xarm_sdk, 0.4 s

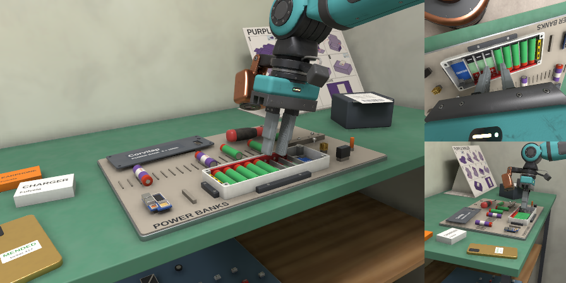R 441 64 907, 1 23 -97, 4 97 23, 22. Camera 25 431 1106, 82 -47 -32, -51 -86 -5
arm.set_servo_cartesian([440.7, 63.9, 906.6, 166.4, 0.1, 177.5])
arm.set_gripper_position(171)

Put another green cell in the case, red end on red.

arm.set_servo_cartesian([511.5, 72.0, 920.7, 166.6, 0.2, 177.5])
